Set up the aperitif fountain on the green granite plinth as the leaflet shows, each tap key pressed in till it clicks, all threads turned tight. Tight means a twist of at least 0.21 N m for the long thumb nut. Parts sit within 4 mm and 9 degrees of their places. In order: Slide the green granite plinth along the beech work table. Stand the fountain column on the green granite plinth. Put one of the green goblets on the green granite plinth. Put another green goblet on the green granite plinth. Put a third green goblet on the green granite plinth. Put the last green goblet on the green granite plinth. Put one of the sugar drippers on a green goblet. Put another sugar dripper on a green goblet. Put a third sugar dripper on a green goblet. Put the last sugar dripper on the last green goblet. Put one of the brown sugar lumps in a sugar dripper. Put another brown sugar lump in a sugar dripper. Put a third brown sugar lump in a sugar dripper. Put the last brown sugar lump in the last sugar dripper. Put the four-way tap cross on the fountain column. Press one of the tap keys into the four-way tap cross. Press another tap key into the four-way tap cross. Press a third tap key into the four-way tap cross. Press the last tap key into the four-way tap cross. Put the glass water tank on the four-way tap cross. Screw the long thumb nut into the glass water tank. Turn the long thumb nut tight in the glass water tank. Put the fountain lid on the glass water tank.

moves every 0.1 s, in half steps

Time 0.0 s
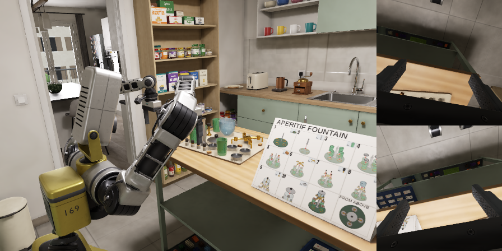C517 R500585485500600500437500578110e494545415 L455590555500600500437500578110e385550554

hold
R500498500 L500498500
R500490500e500490500 L500490500e500490500
R500480500e500478500 L500480500e500478500
R500470500e500468500 L500470500e500470500
R500464500e500464500 L500464500e500464500
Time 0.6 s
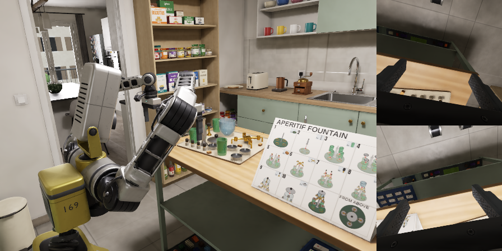C517 R500580485500600500437500578110e494541415 L455585555500600500437500578110e385545554

R500454500e499460502 L500456500e501460498
R500450500e499458502 L500450500e501458498
R500452500e499458502 L500452500e501458498
R500458500e500460500 L500458500e500460500
R500462500e500460500 L500460500e500460500
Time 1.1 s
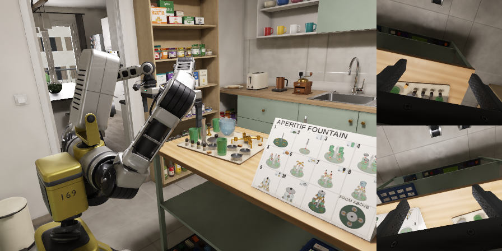C517 R500568485500600500437500578110e494530416 L455573555500600500437500578110e385534553

R500460500e500460500 L500460500e500460500
R500462500e500460500 L500462500e500460500
R500460500e500460500 L500460500e500460500
R500462500e500460500 L500462500e500460500
R500460500e500460500 L500460500e500460500
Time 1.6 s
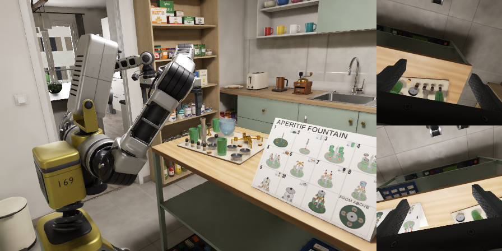C517 R500557485500600500437500578110e494519416 L455562555500600500437500578110e385523553

R500460500e500460500 L500462500e500460500
R500458500e500460500 L500460500e500460500
R500462500e501460498 L500462500e500460500
R500462500e501460498 L500460500e500460500
R500460500e500460500 L500460500e500460500
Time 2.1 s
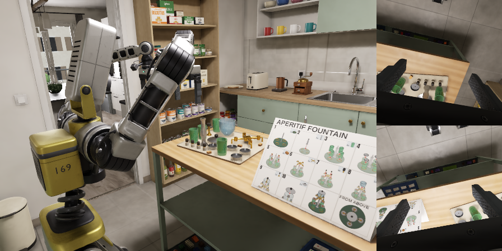C517 R500546485500600500437500578110e494507416 L455551555500600500437500578110e385512553

R500460500e500460500 L500460500e500460500
R500462500e500460500 L500462500e499460502
R500462500e501460498 L500462500e499460502
R500460500e500460500 L500460500e500460500
R500460500e500460500 L500460500e500460500
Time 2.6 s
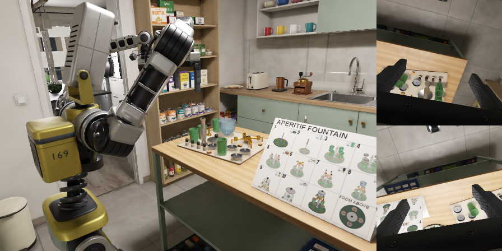C517 R500536485500600500437500578110e494496416 L455541555500600500437500578110e385501554

R500460500e500460500 L500460500e500460500
R500464500e501460498 L500464500e499460502
R500472500e502462497 L500472500e498462503
R500482500e501474498 L500482500e498474503
R500492500 L500492500
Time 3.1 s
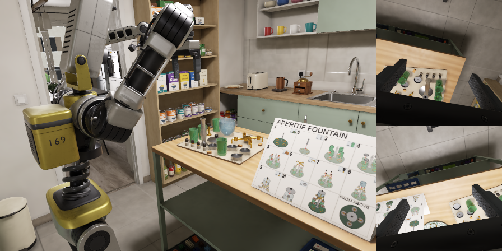C517 R500526485500600500437500578110e494486415 L455531555500600500437500578110e385491554

hold
hold
hold
L500498500
hold
R506498482
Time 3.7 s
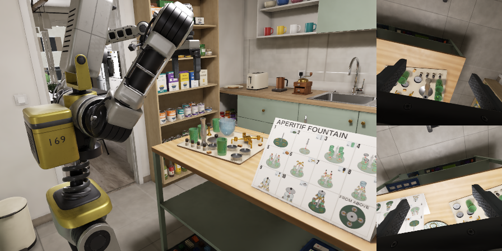C517 R500526485500600500437500578110e494486415 L455531555500600500437500578110e385491554

R515500461
R523500437
R529500424
R531498418e523536432
R531500418e519538433
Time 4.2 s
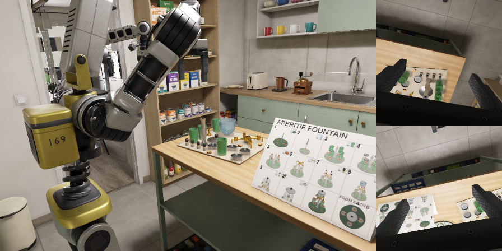C517 R506526468500600500437500578110e498492400 L455531555500600500437500578110e385491554

R533500419e509534436
R531500421e504534440
R524500433
R518500451
R511500473
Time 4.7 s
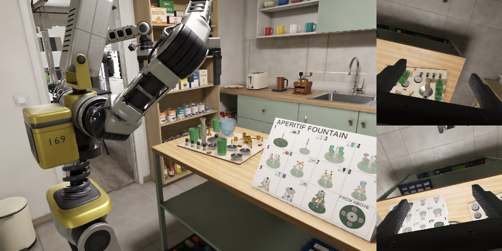C517 R514526449500600500437500578110e500501385 L455531554500600500437500578110e385491554

hold
R500498500
hold
hold
B500500492
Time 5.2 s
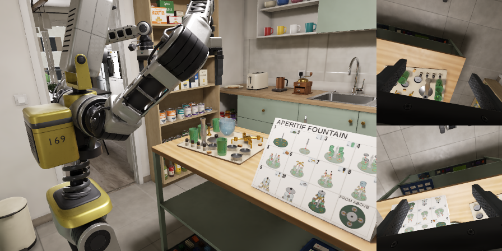C517 R514526448500600500437500578110e500502385 L455531555500600500437500578110e385491554

B500500476
R500500497 L501500498 B500500463
B500500461
B500500471
B501500486
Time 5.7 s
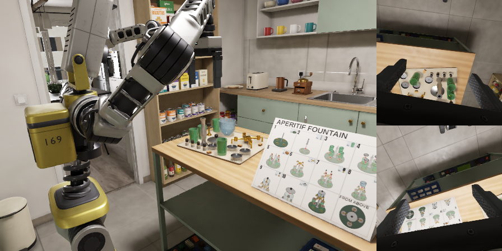C517 R513526435500600500447500584110e492502374 L467531548500600500446500584110e396490555

R500500504 L498500503 B505500490
B513500482
R503500499 B521499468
L507502499 B528499455
B534498444
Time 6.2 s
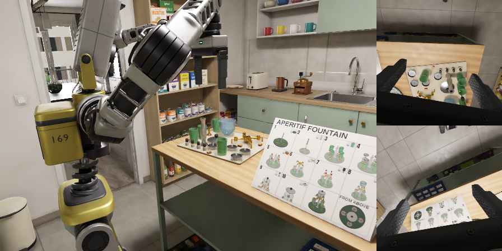C517 R518526429500600500455500589110e491502370 L483531546500600500455500589110e414491560

B539498436
L503500499 B543497431
R503502499 B545497427
B546497425
B545497426
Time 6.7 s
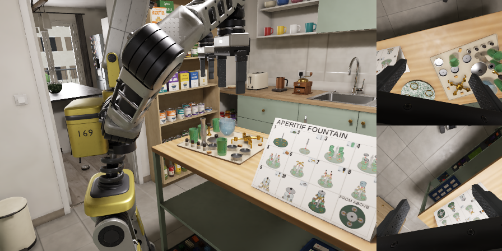C517 R529526410500600500480500598110e487502360 L527531531500600500480500598110e464491563

B543497429
B540497434
B536498441
B531499450
B524499461
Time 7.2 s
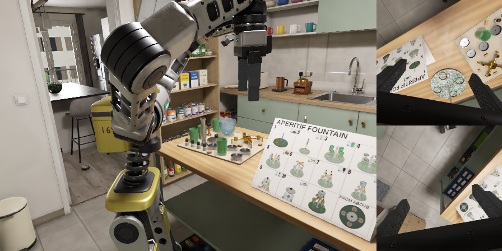C517 R535526390500600500504500600110e482502352 L561531509500600500504500600110e508490555

B516499473
L496498502 B508500486
R498498502
hold
L498500502
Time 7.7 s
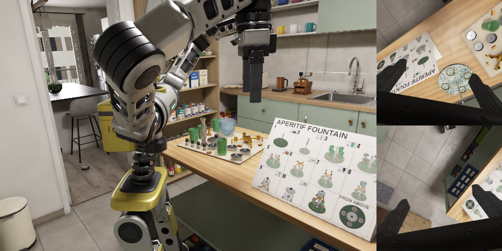C517 R535526386500600500509500600110e481502350 L567531503500600500509500600110e516491552

hold
hold
hold
hold
E508504
E531514
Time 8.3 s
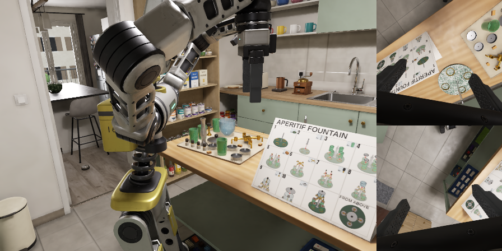C517 R535526386500600500509500600110e481502350 L567531503500600500509500600110e516491552

E564528
E596541
E616549
E619551
E604545
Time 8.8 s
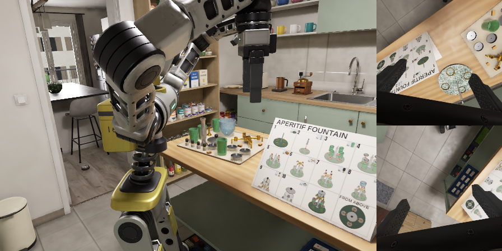C517 R535526386500600500509500600110e481502350 L567531503500600500509500600110e516491552

E574532
hold
hold
hold
hold
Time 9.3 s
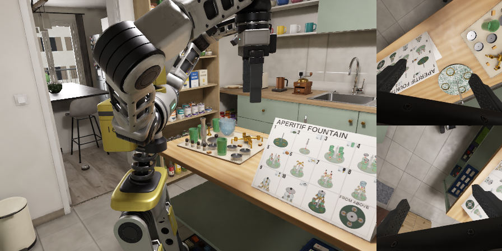C517 R535526386500600500509500600110e481502350 L567531503500600500509500600110e516491552

hold
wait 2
L526516512500500487500e507518520
L558534526497500473500e510532537
L584548537496498462500e507540548
L599554544496498452486e507552555
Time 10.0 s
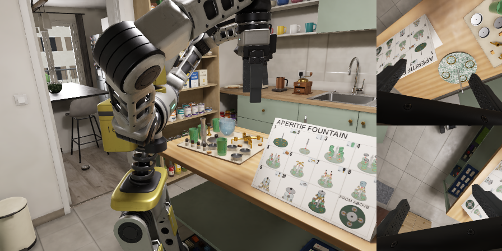C517 R535526386500600500509500600110e481502350 L579537508518598498509500600110e518496559

L605556546496498448500e504554555
L607556547495498446478e499550549
L604556547495500446500e503560547
L600554547495500449460e506564542
L581542538497500458460
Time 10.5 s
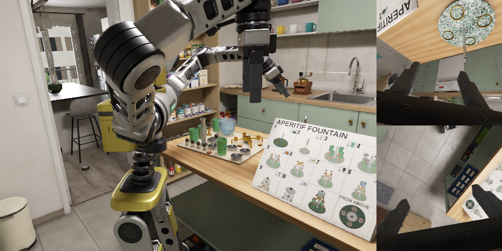C517 R535526386500600500509500600110e481502350 L607553521561579495508500600052e520512572

L557528524498500469488
L529514511e504526511
L509504504e504514505
Le499502502
hold
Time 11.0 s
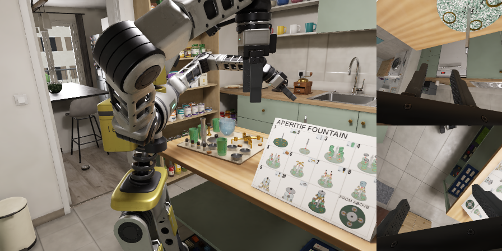C517 R535526386500600500509500600110e481502350 L615557525571570494508500600040e520517574

hold
hold
L502500501500500497500
L506496499501500496500
L514488498503502492500
L522478497504506485500
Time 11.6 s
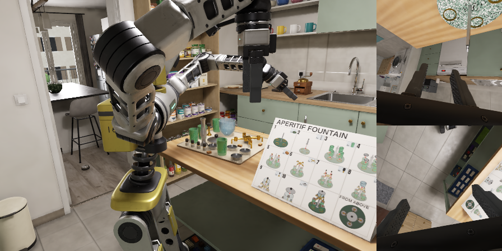C517 R535526386500600500509500600110e481502351 L616555524574567495508499600040e521517574

L529472494505508479500
L536462495509510474500e505494494
L541452488510514470500e504490491
L542442484512518464500e506494492
L541436478516520462500e506496492
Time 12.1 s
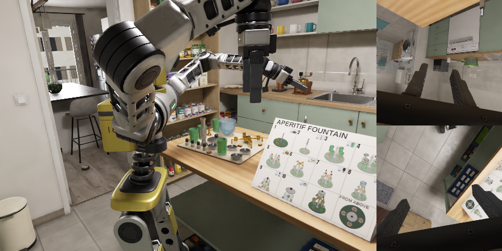C517 R535526386500600500509500600110e481502351 L625545522586550491517489598040e522516572

L540432470520524460500e508494489
L533430459524530458500e508494489
L524432451528534456500e507494490
L513438442532538457500e508494489
L503448435537542460500e508496489
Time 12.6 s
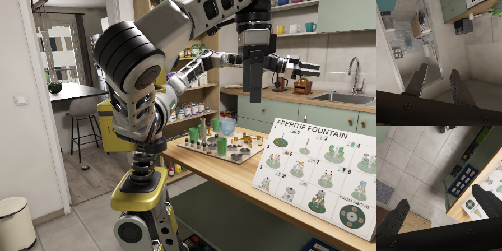C517 R535526386500600500509500600110e481502351 L634525510594515469534454582040e524514569

L494462431542544464500e510496487
L485482429545546466500e510496487
L477502431553548469500
L472524437558546476500
L468544449561544481500e511494486
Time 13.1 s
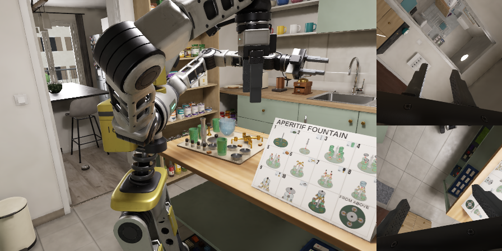C517 R535526386500600500509500600110e481502351 L631522493578510439541418539040e527512565

L469560465565542486500e511496486
L472576484569538491500e510494483
L476584505571532495500e509494484
L481586529571528498500e509494484
L487584548570522502500e507492483
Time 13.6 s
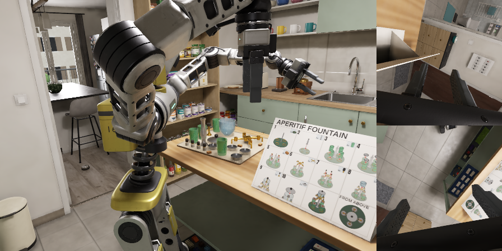C517 R535526386500600500509500600110e481502350 L623541488556547432534412467040e530511560

L491576563571516505500e507494483
L495562574568510506500e507494483
L498552583564506508500e507494483
L500538587560502507500e506494485
L501526586555498506500e505494486
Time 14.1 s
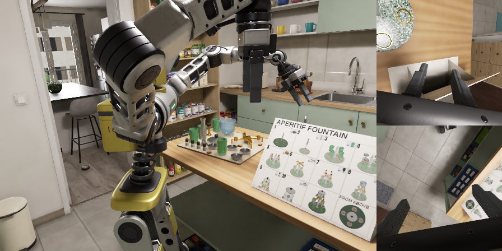C517 R535526386500600500509500600110e481502351 L621560510545585473531457416040e532509556

L500516580549496504500e507496488
L501506573544496505500e506498489
L501500563536496505500e506498489
L499496552529494504500e502496491
L499496539523494502500e502498494
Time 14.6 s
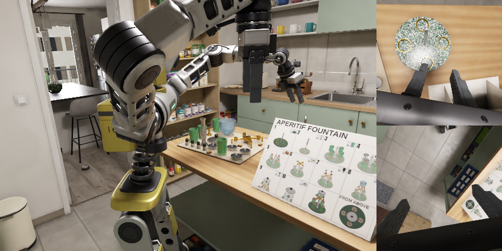C517 R535526386500600500509500600110e481502350 L621561529542591509536493407040e533508554

L500496527514496501500
L499498514507498500500
hold
L500500500
hold
hold
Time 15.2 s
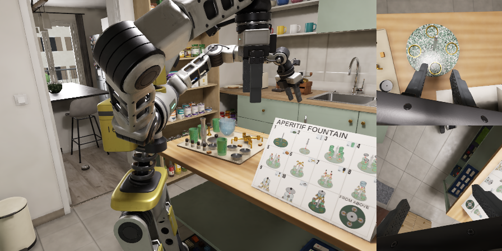C517 R535526386500600500509500600110e481502350 L621561533541590517538500408040e533508553

L515524506505492494500e509518502
L529552514508484486500e519538504
L539578521509478482500e528558506
L544592525511474478500e536574499
L539602524513476480500e537576490
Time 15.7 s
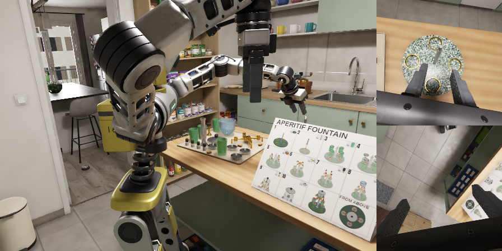C517 R535526386500600500510500600110e481502351 L630579538549581532554500416040e539520554

L533606519510480483500e536574482
L525608513508486486500
L516606509507490490500
L509586504504494495500
L504560501501498498500
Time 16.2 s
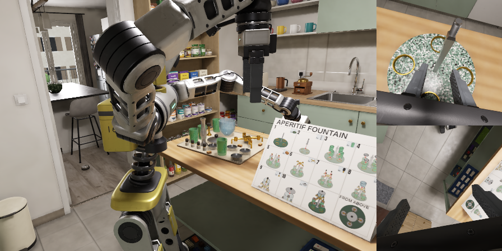C517 R535526386500600500509500600110e481502350 L635606541552575542563500422040e546537548

L500530500
hold
hold
L500500500
L502502501
L510514507
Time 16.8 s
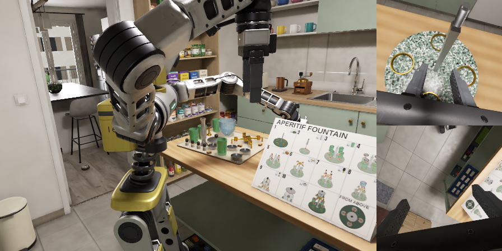C517 R535526386500600500509500600110e481502350 L635608541552574542563500422040e547540547

L516526515
L521532518
L523534519
L521530518
L519526514
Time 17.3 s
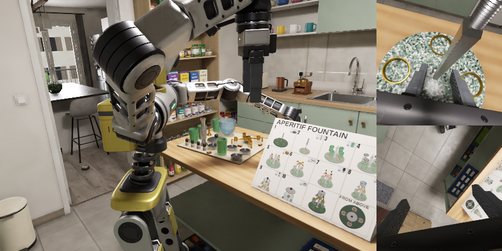C517 R535526386500600500509500600110e481502350 L641616546552575542563500422040e549548543

L511514508
L503504502
hold
L500500500500500500467
hold
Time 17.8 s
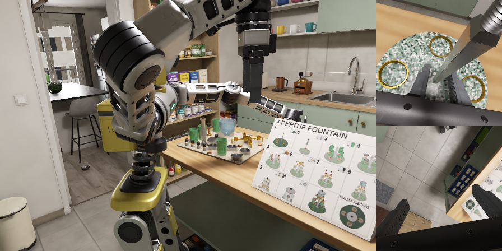C517 R535526386500600500509500600110e481502350 L642618547552574542563500422016e549550541

hold
hold
hold
L498500499500500500496
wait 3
L478500496
L455500494
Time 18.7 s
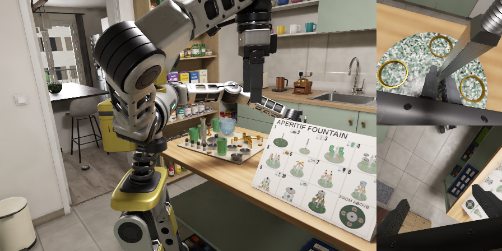C517 R536526386500600500510500600110e481502350 L642618547552574542563500422010e549549542

L433502493e475478564
L422502495e474486565
L426500495
L434500498
L450500503
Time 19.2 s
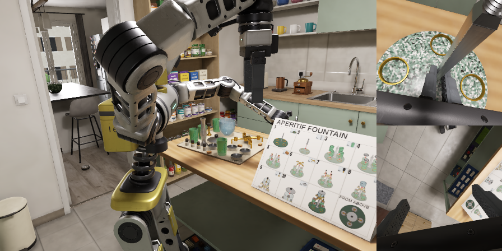C517 R536526386499600500510500600110e481502350 L629618544553574542562500421010e543545555

L474500501
L493500502
L500500503499496502526
hold
hold
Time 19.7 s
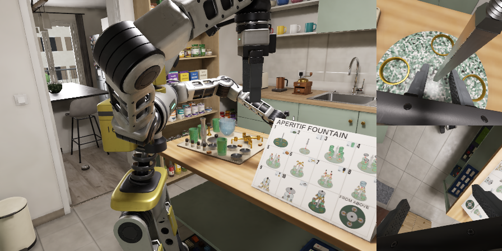C517 R535526386500600500509500600110e481502351 L626618545552574542563500422036e543545556

hold
hold
hold
hold
L500470500
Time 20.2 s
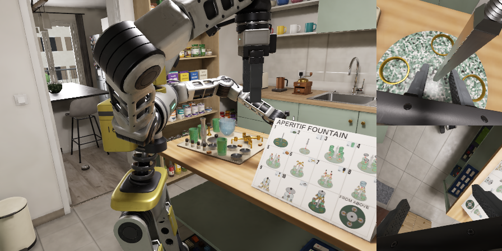C517 R535526386500600500509500600110e481502350 L626618545552574542563500422036e543545556

L500438500
L500408500
L500392500
L500382500e484444511
L499382502
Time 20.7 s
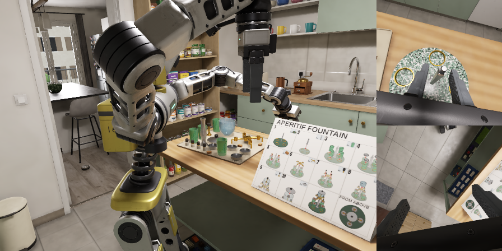C517 R535526386500600500509500600110e481502351 L626590545552574542563500422036e539533560

L494384505
L482390511
L455408527498502503500
L430434540496504505500
L412472552496504505500e425496574
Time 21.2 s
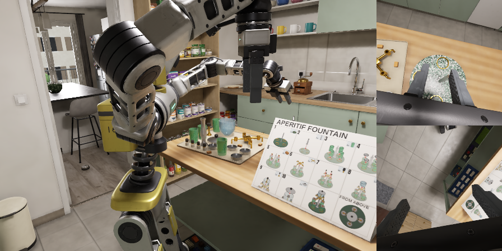C517 R535526386500600500509500600110e481502351 L614565551552576539561500421036e529523569

L403502557498504506500e416514577
L399520559497504508500e412536575
L399528559495504506500e407548568
L400528561495504506500
L400530558495504506500
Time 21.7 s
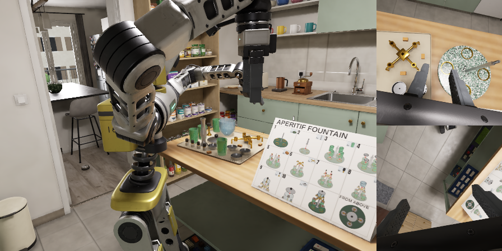C517 R535526386500600500509500600110e481502351 L586570568549580534558500418036e504533589

L400530558497504508500
L399528559497504508500
L399528559498504506500
L399528559496504505516e396598493
L399528559495504506500
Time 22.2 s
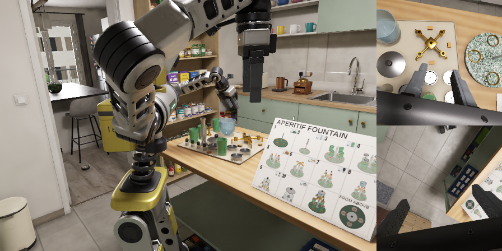C517 R535526386500600500509500600110e481502350 L559578583547584529554499416052e475558594

L400530558497504508500
L399528559497504508500e407570461
L399528559497504508500e413562453
L399528559497504508500e411534452
L403526557497504508500e413514453
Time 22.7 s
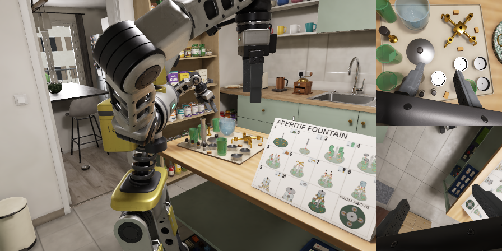C517 R535526386500600500509500600110e481502350 L534584598543587525550500413052e449575582

L422520544e437510461
L447514531500502503500e463510473
L473508517500500503500
L491502506
hold
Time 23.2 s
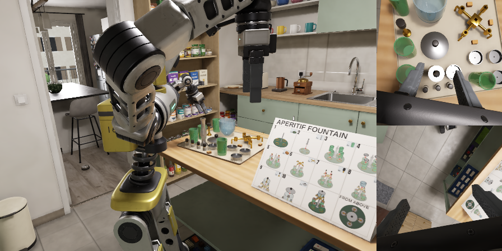C517 R535526386500600500509500600110e481502351 L521587605541588523549500413052e439577576

hold
L500518500
L500536500
L499546502
L499548502e491518481
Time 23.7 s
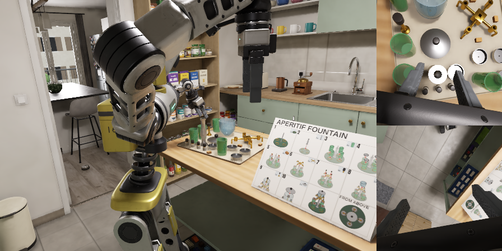C517 R535526386500600500509500600110e481502351 L521595605541588523549500413052e437578573

L500538500
L500524500
L500510500
L500504500
hold
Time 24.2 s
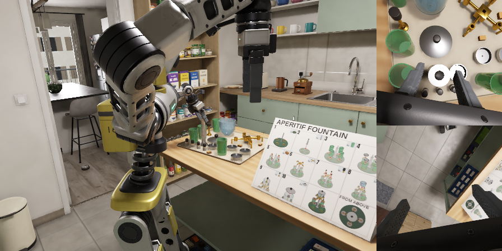C517 R535526386500600500509500600110e481502351 L521600605541588523549500413052e436581571

L500500500500500500477
hold
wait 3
L500500500500500500497
hold
hold
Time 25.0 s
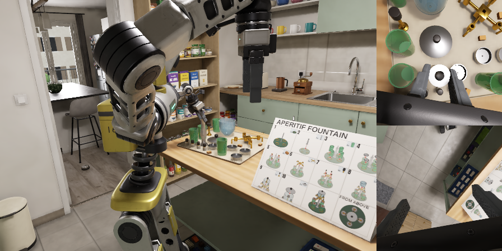C517 R535526386500600500509500600110e481502351 L521600605541588523549500413031e436581571

L504472498
L513444492500502500500e523482527
L542430477500506500500e545474546
L571432458500510500500e566466559
L588440448500512500500e581458562
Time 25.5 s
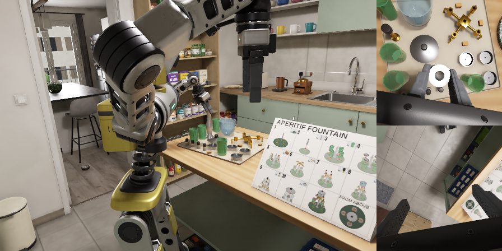C517 R535526386500600500509500600110e481502350 L532585599542588521544500410031e445575580

L594448447501514498500e586452556
L595452446501514498500e589444548
L593452445500514500500e589438541
L593452445500514500500e593432532
L592452446501514498500e592432521
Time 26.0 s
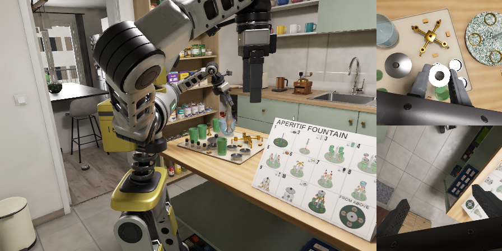C517 R535526386500600500510500600110e481502350 L556574585544589516533500406031e470559593

L592450446501514498500
L593450445501514498500
L593452445500512500500
L595452446498512499500
L595450446500514497500
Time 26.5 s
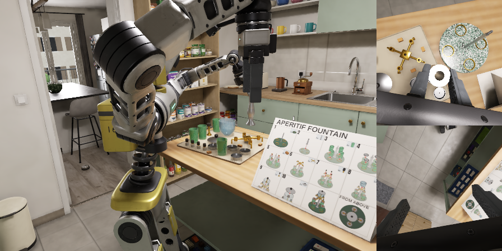C517 R535526386500600500509500600110e481502351 L585559569546588509520500402031e496539592

L592450446501514498500e583434462
L592450446501514498500e579436454
L594448447501514498500
L594452447501514498500
L592452446500514497500
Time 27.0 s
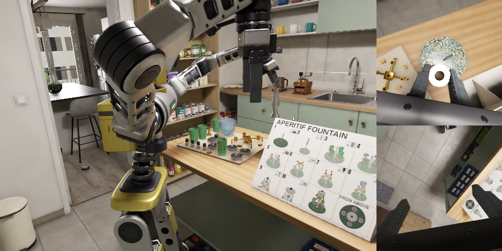C517 R535526386500600500509500600110e481502350 L610546554546589503507500400031e519523578

L588452448500514497500
L582458453501512498500
L558484468501508498500
L533506482
L514508498501502498500
